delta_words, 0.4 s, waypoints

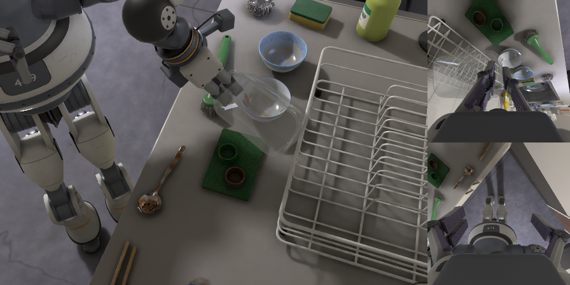R -313 449 360, 0 100 0, -89 0 -46, 120. L 20 595 482, 45 87 19, -53 8 85, 14. Camera 805, 0 85 53, 100 0 0

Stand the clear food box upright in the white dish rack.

R right 0 L right 21 near 13 tipnear 13 ccw 21 tipleft 8 close 14
